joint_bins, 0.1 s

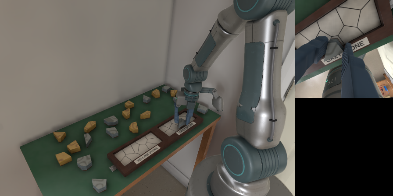R joints 41 14 136 0 30 -159, 300 -236 49, -1 1 -100, -88 -47 1, 33. Torso joints 74. Base. Camera 98 477 643, 42 -72 -55, -84 -53 5

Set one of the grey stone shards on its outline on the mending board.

128 129 128 128 126 128 71 128 128 128 128
